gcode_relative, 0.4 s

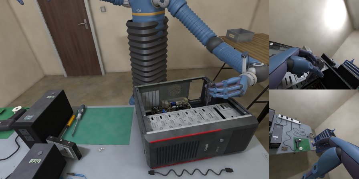R 870 11 627, 0 0 -100, 100 0 0, 116, tips 15 -27 139, 23 111 142, 6 111 142, -11 112 137. L 519 898 248, 64 -75 -19, -77 -64 -7, 28, tips 15 -22 145, 24 -66 142, 7 -65 142, -9 -36 58. Camera 1057 1096 598, -50 -67 -55, -76 64 -9

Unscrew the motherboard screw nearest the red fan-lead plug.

T1 G91 G1 X0.2 Y1.4 Z0.0
T2 G91 G1 X0.2 Y1.7 Z-2.1 A0.0 B0.0 C0.0 S13.2
T2 M100 (thumb) 0.1 1.4 0.0
T2 M100 (index) 0.3 -1.9 0.3
